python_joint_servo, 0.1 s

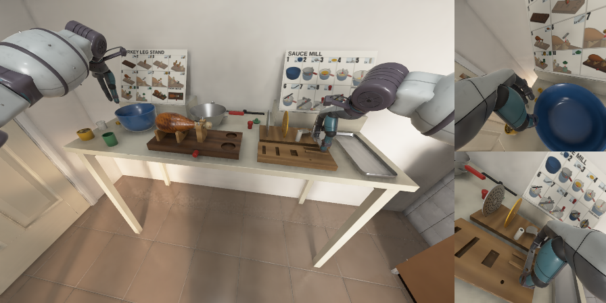R joints 135 68 -93 112 64 -73 59, 766 -364 79, 0 1 -100, 98 -19 0, 45, tips 22 12 153, 21 101 155, 9 54 84. L joints 127 41 -67 51 47 -85 49, 1001 541 171, 0 -1 -100, -71 -71 0, 38, tips 21 -29 153, 34 -87 154, 9 -87 154. Torso joints 280. Base. Head 0 36. Camera 264 -1 394, 80 0 -59, 0 -100 0
right.servo_j([2.354, 1.193, -1.616, 1.957, 1.120, -1.272, 1.024])
right.gripper.move(0.045)
right.move_thumb(0.022, 0.012, 0.153)
right.move_index(0.021, 0.101, 0.155)
right.move_middle(0.009, 0.054, 0.084)
left.servo_j([2.223, 0.710, -1.172, 0.884, 0.816, -1.482, 0.863])
left.gripper.move(0.038)
left.move_thumb(0.021, -0.029, 0.153)
left.move_index(0.034, -0.087, 0.154)
left.move_middle(0.009, -0.087, 0.154)
torso.move(0.280)
base.move(0.000, 0.000, 0.000)
head.move(0.000, 0.637)

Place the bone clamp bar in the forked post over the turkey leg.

right.servo_j([2.387, 1.079, -1.625, 1.957, 1.120, -1.334, 1.121])
right.gripper.move(0.030)
right.move_thumb(0.021, 0.024, 0.152)
right.move_index(0.022, 0.089, 0.154)
right.move_middle(0.009, 0.054, 0.080)
left.servo_j([2.222, 0.710, -1.173, 0.884, 0.816, -1.481, 0.864])
left.gripper.move(0.037)
left.move_thumb(0.022, -0.029, 0.153)
head.move(0.001, 0.637)
